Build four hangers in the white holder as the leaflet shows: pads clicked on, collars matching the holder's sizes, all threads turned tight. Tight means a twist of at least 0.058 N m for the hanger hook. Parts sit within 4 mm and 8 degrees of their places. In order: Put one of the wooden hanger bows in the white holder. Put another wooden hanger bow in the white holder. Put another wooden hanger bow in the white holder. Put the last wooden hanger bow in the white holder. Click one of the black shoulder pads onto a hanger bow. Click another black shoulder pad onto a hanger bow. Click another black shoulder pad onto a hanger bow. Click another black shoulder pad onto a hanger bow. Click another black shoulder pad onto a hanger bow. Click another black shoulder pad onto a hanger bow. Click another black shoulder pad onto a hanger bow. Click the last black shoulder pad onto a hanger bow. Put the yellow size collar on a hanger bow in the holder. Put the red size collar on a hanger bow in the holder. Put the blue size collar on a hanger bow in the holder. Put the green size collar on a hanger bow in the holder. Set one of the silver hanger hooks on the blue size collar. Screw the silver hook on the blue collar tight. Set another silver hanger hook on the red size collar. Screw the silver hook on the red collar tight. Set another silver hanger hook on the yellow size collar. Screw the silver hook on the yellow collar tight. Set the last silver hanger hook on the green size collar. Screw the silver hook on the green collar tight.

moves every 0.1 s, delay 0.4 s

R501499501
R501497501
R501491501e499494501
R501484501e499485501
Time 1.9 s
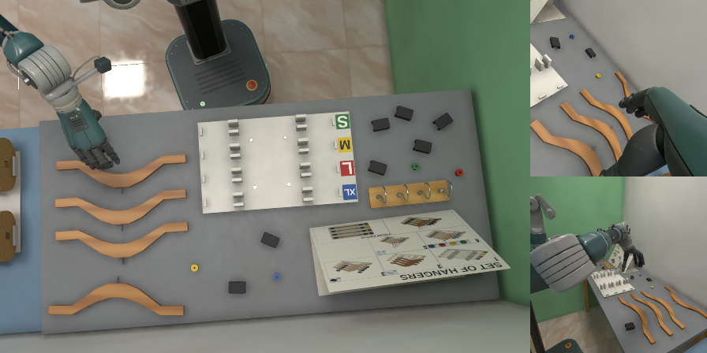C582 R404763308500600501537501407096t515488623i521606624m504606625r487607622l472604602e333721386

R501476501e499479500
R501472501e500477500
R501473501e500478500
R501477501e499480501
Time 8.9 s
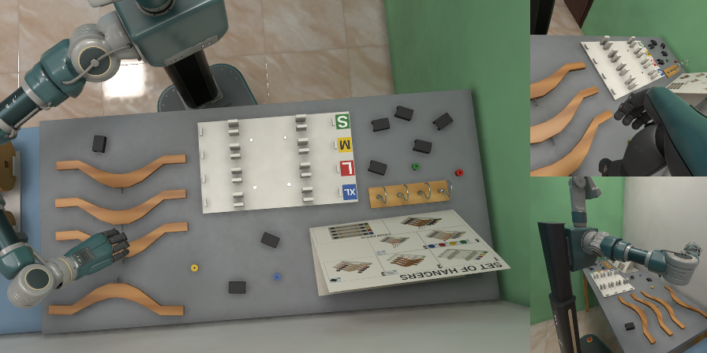C582 R399786246499600502579499562056t515512624i521582625m504582625r488583622l473585609e340739296

R496518499499480500500
R496518499500480501500
R496518499500481501500
R496518499500481500500e511506491
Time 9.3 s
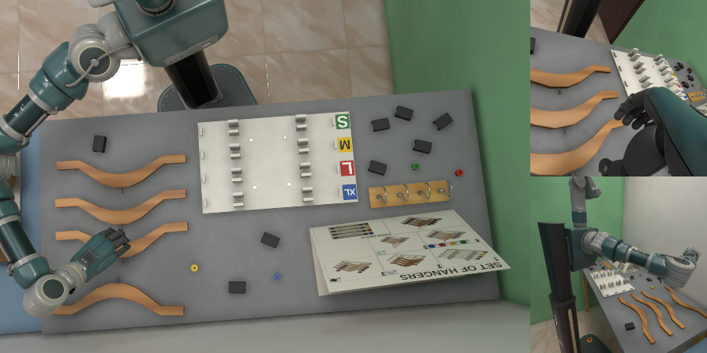C582 R397794245498600502559499581056t515512624i521582625m504582625r488583622l473585609e346745291

R496518499500481500500e510501491
R495518498500481501500e509499492
R496519499500482501500e509500492
R496520499500483500500
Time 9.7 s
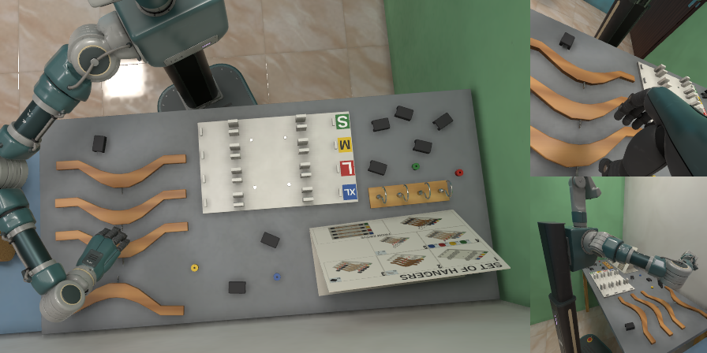C582 R395802244498600501534500594056t515512624i521582625m504582625r488583622l473585609e351750287

R497521500499486500500
R498521500499490500500
R499517501
R500512501
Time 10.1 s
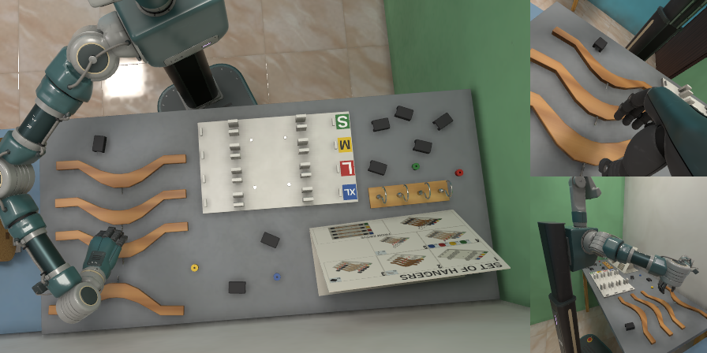C582 R393810243498600501507499600056t515512624i521582625m504582625r488583622l473585609e354750284

R501506501
hold
R500499502
R500499502
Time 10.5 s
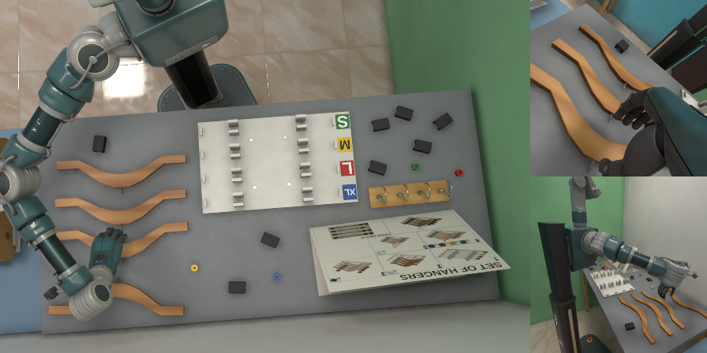C582 R392818242498600500492500600056t515512624i521582625m504582625r488583622l473585609e357753283

hold
hold
R501499502
hold
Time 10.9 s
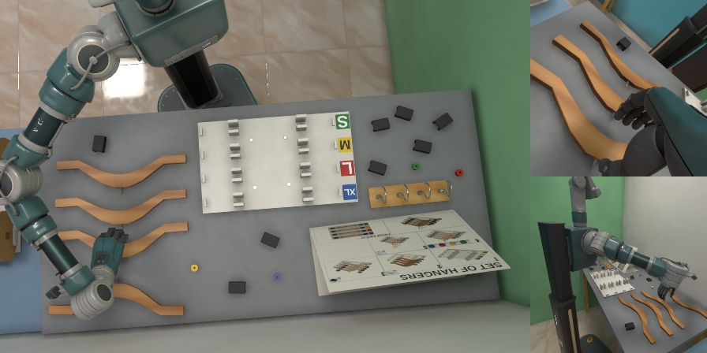C582 R392820242498600500492500600056t515512624i521582625m504582625r488583622l473585609e357753283

R501498502
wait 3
R499505501500500501500
R498511501
R497518501
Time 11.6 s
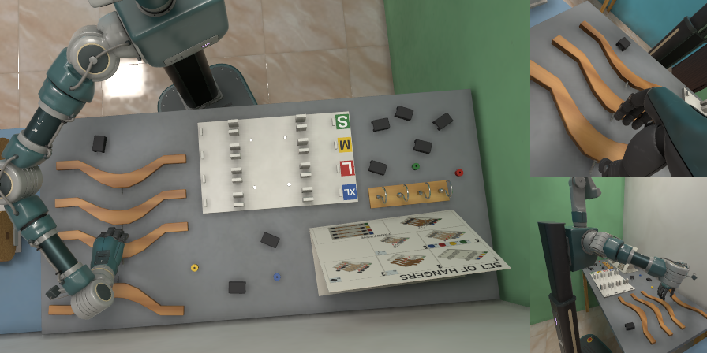C582 R392820242498600500492500600056t515512624i521582625m504582625r488583622l473585609e357753283

R496523500
R497523500500500501500
R499520500
R500514500
R500508501
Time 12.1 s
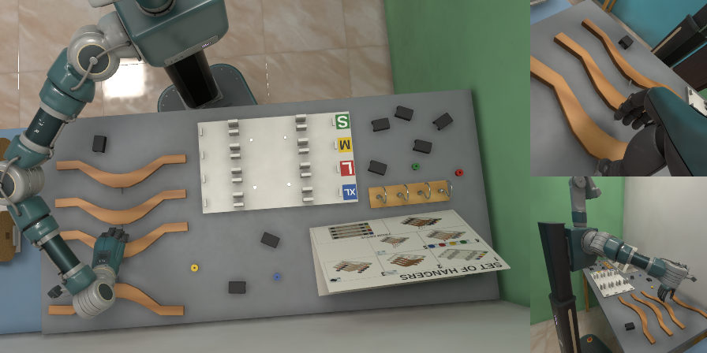C582 R391824242497600500492499600056t515512624i521582625m504582625r488583622l473585609e358755283

R500503502
hold
hold
hold
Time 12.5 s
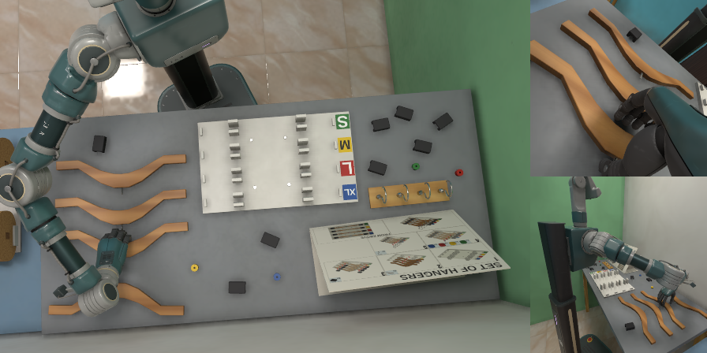C582 R390833242496600501492499600056t515512624i521582625m504582625r488583622l473585609e360758282

Rt500506500i500494500m500494500r500494500l500494500
Rt500512500i500489500m500489500r500489500l500488500
Rt500512500i500488500m500488500r500488500l500488500
Rt500510500i500490500m500490500r500489500l500495500
Rt501509498i500496499m500500499r500497500l500499500
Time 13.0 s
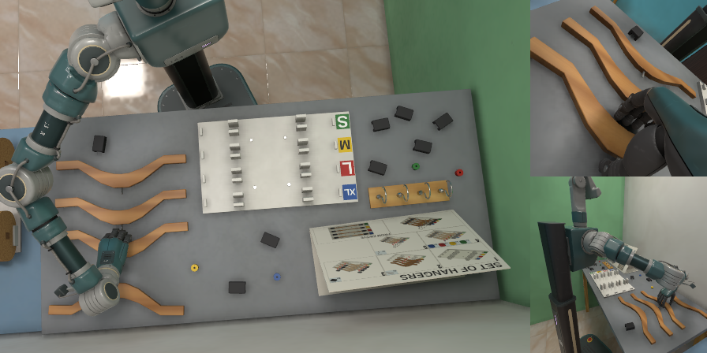C582 R390834242496600501492499600056t515512624i521582625m504582625r488583622l473584609e361759282

Rt502528492i500489497m500498498r500497499
Rt504543482i499481493m500494496r500500499
Ri499478493m500491497r500493498
R501499501t504542482i499473492m500486496l500498500
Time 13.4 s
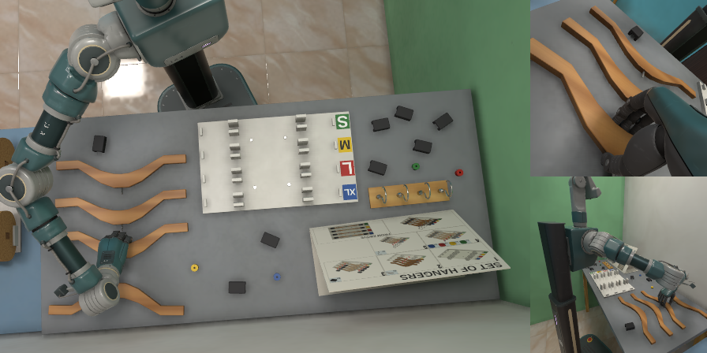C582 R390834242496600500492499600038t515519625i521572626m504571626r487571622l473573609e361759283

Ri500471492m501485496r501492498l500496500
hold
Ri500472492
hold
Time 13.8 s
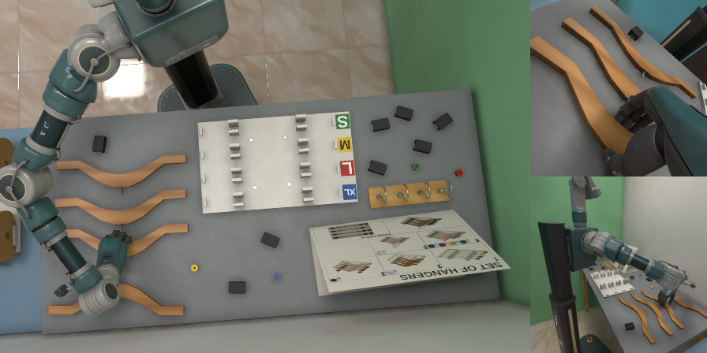C582 R390834242496600501492499600035t516524624i520575625m504573625r487574622l473573609e361759282

R500496501
R500491502t502541482i500474492m500487496r500494499
R500482502
R501472502t501540483m500488496
R501468501
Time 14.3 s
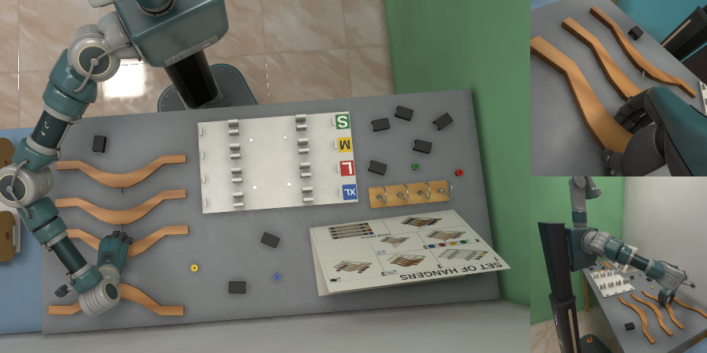C582 R391834242496600501492499600035t517523624i520573625m504572625r488572621l472569609e361759282

R500472501
R500482501i500475492
Rt501539484
hold
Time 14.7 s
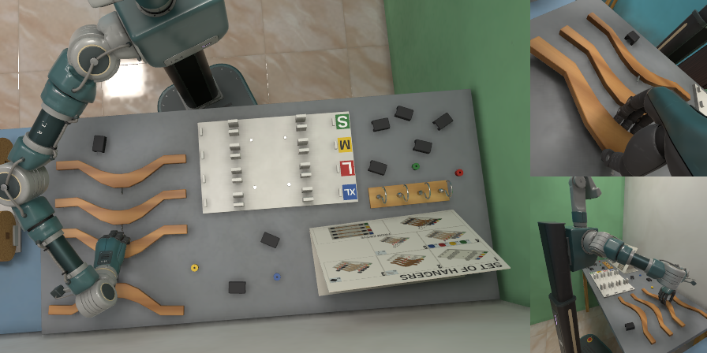C582 R391827242496600500492499600035t517523624i520573626m504572625r488572622l472569609e359756283

hold
R501499502
hold
B494499505
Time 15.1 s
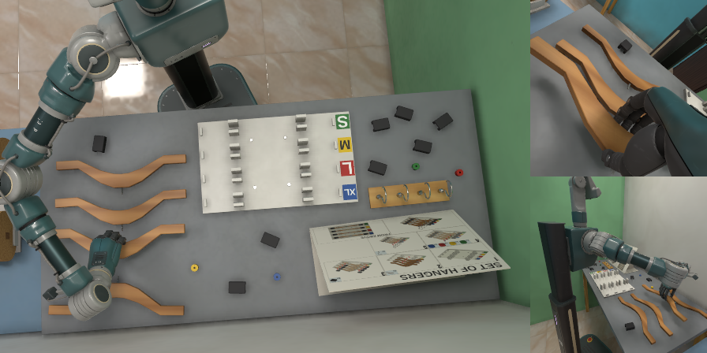C582 R390820242496600500492499600035t516523624i521573625m504572625r488572622l472569609e357753283

B483496513
B470492524
B458489532
Rt500539484 B449487540
B442485546
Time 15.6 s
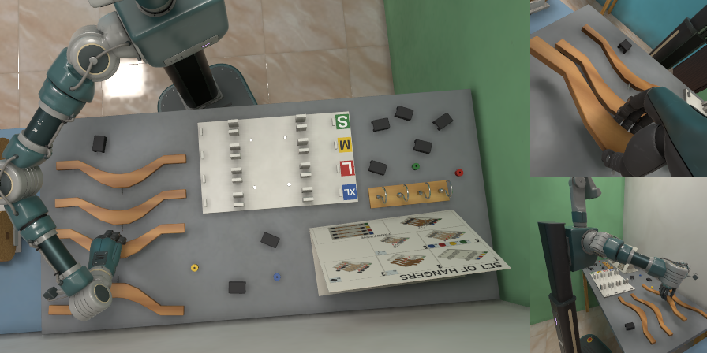C582 R391820242496600500492499600035t516523624i521573625m504572625r488572622l472569609e357753283

B438483550
B436481552
B436481552
B438482550
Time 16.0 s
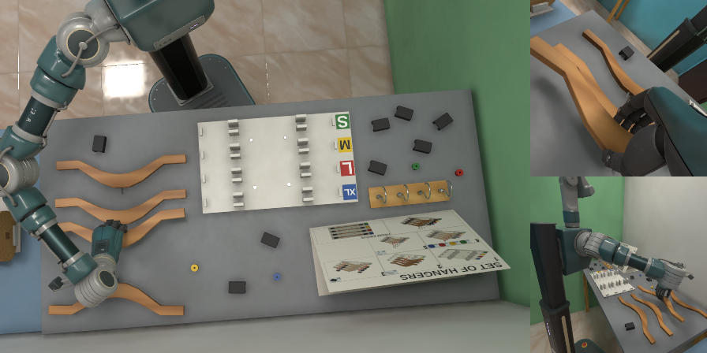C582 R391820251496600500483499599035t516523624i521573625m504572625r488573622l472569609e354753289

B443484545
B451487540
B460490533
B470493524
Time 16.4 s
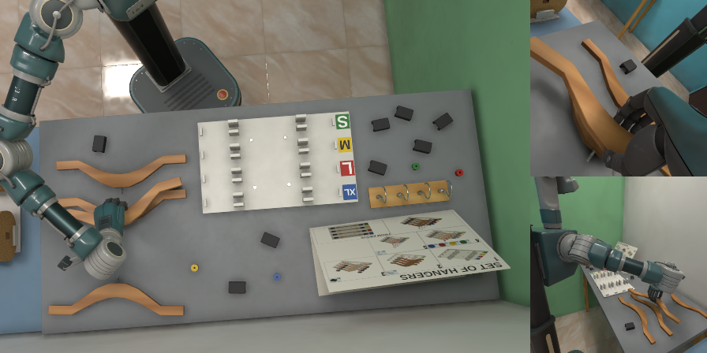C582 R392820265496600499469499595035t515523624i521573625m504572625r488573622l472569609e349753297

B482495514
hold
hold
hold
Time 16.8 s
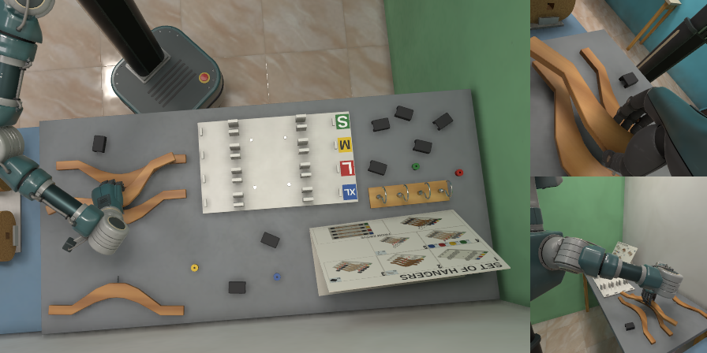C582 R390820276496600499457499590035t515523624i521573625m504572625r488573622l472569609e345754303

hold
hold
hold
hold
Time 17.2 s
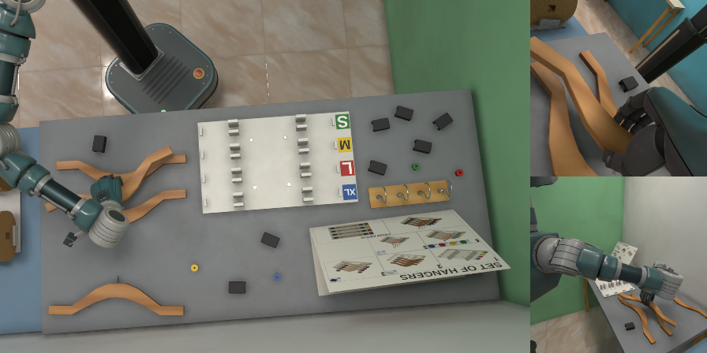C582 R390820278496600499455499589035t515523624i521573625m504572625r488573622l472569609e343753304

hold
hold
R506497502498501499500
R513494503494502497500
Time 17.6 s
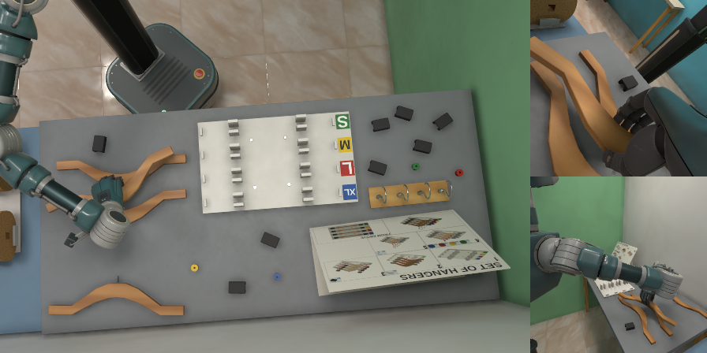C582 R390820278496600499455499589035t515523624i521573625m504572625r488573622l472569609e343753304

R525490504490503495500
R534487504486503494500
R542486505483504493500
R544485505482505493500
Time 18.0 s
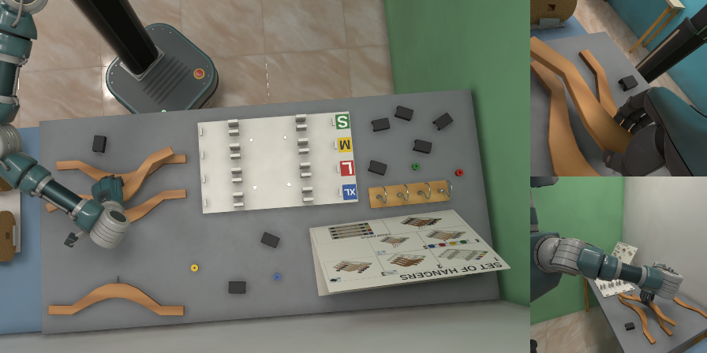C582 R391819278497600498456500590035t515523624i521573625m504572625r488573622l472569609e343753304

R544485505482505492500
R545485505482504492500
R545486505482504493500
R545487504482505494500
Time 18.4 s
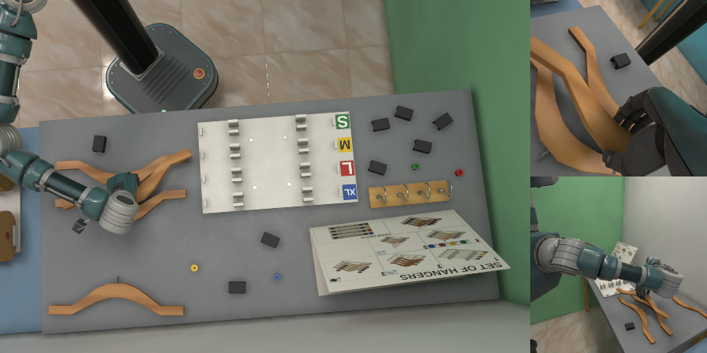C582 R404815279505598479461521590035t515523624i521573625m504572625r488573622l472569609e344753303

R544489504481505494500
R545491504481505494500
R545494505481505495500
R545495505481505495500
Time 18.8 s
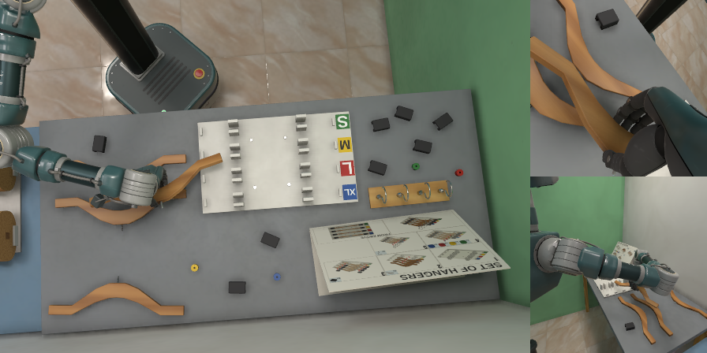C582 R423809280513588454470547583035t515523624i521573625m504572625r488573622l472569609e351754302

R545497505481504495500
R545497504481504496500
R545498504481504496500
R545498503480505496500
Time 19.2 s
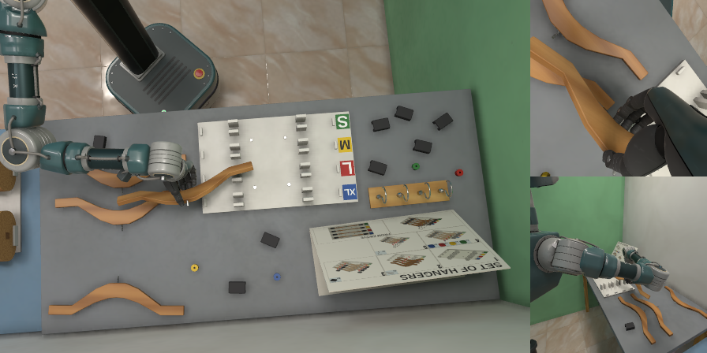C582 R442805280515571432481570569035t515523624i521573625m504572625r488573622l472569609e364757302

R545499503480505497500
R545499503480505498500
R546499503481504498500
R545500503481504498500
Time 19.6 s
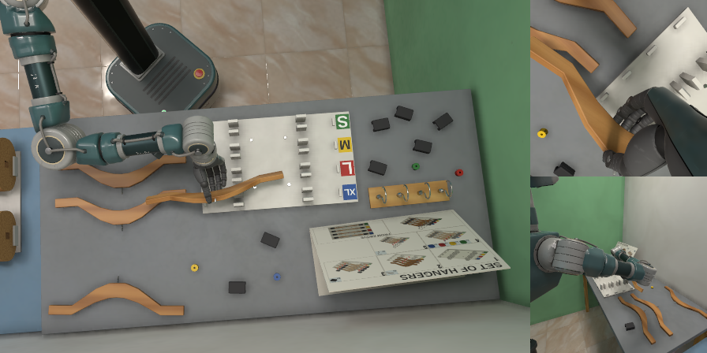C582 R462803281515549414490587548035t515523624i521573625m504572625r488573622l472569609e381761304

R540501502482504499500
R533504502485503499500
R521505501490502499500
R510506501495501500500
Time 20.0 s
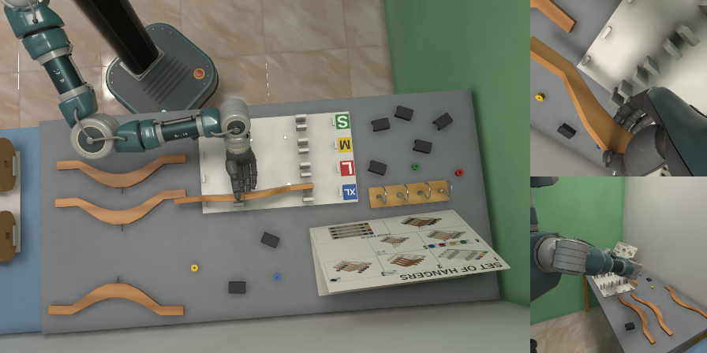C582 R481802282510523403497597523035t515523624i521573625m504572625r488573622l472569609e401762312

hold
hold
R499500501
hold
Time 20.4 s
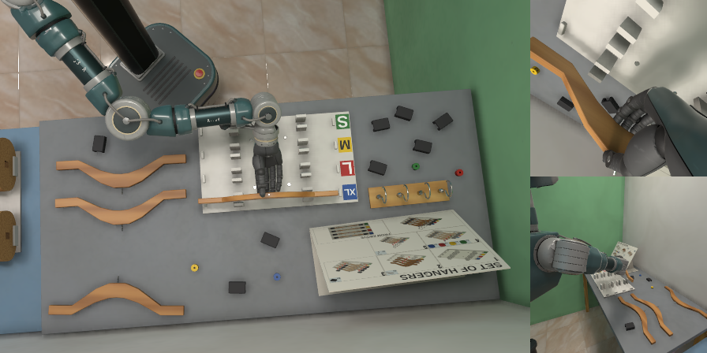C582 R495802282505501400500600501035t515523624i521573625m504572625r488573622l472569609e417763322

hold
hold
R501501502
R502504502501499500500
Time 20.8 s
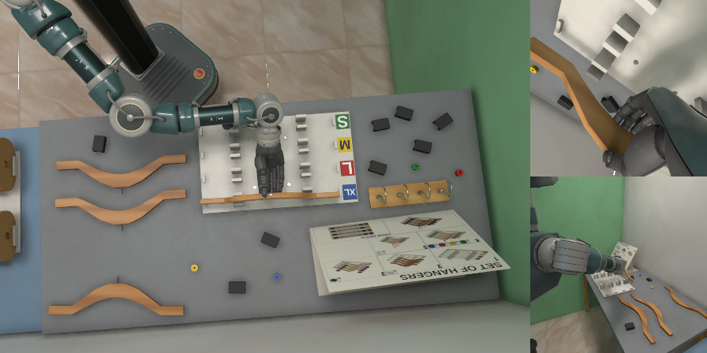C582 R496803282505500400500600500035t515523624i521573625m504572625r488573622l472569609e418763323

R503508504503498500500
R503511504503498500500
R502516504502498501500
R502519502
R502518502500500502500
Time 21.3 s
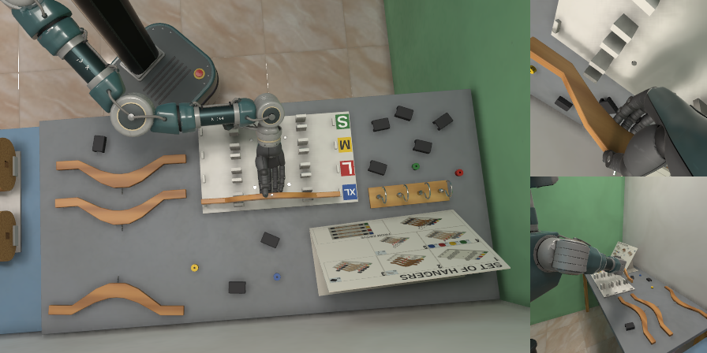C582 R497805282506501400500600501035t515523624i521573625m504572625r488573622l472569609e418763324

R502514501
R502510502
R501507501500499499500t503540484m501488497r500492498
R500506501500499498500
